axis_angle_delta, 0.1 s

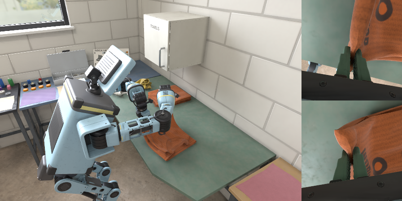R 602 -44 117, 12 0 -99, 9 -100 1, 7. L 412 -61 119, 15 0 -99, 9 -100 2, 8. Base. Camera -49 -1017 950, 40 75 -52, 88 -47 -1

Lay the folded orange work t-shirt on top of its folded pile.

right position: 0.1 -0.1 0.0; rotation: 0.74 0.55 0.39 0.1; gripper: 0.5
left position: 0.1 -0.1 0.0; rotation: 0.58 0.74 0.33 0.1; gripper: 0.5
base: -1.4 1.6 0.0
